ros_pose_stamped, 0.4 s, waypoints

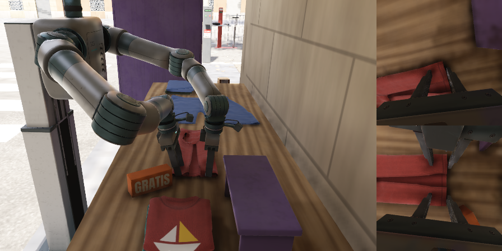R 466 -214 26, 22 7 -97, -10 -99 -9, 49. L 580 -215 25, -5 7 -100, -11 -99 -7, 49. Base. Camera 527 -1159 593, -3 92 -38, 100 3 1
right_pose: {position: {x: 0.4661, y: -0.2140, z: 0.0263}, orientation: {x: -0.991, y: 0.057, z: -0.111, w: 0.039}}
right_gripper: {position: 0.0488}
left_pose: {position: {x: 0.5802, y: -0.2150, z: 0.0250}, orientation: {x: -0.998, y: 0.053, z: 0.028, w: 0.035}}
left_gripper: {position: 0.0487}
base: {forward: 0.0000, left: 0.0000, turn_left: 0.000}

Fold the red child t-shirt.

right_pose: {position: {x: 0.4668, y: -0.2135, z: 0.0163}, orientation: {x: -0.991, y: 0.057, z: -0.111, w: 0.039}}
left_pose: {position: {x: 0.5806, y: -0.2156, z: 0.0148}, orientation: {x: -0.998, y: 0.054, z: 0.027, w: 0.034}}
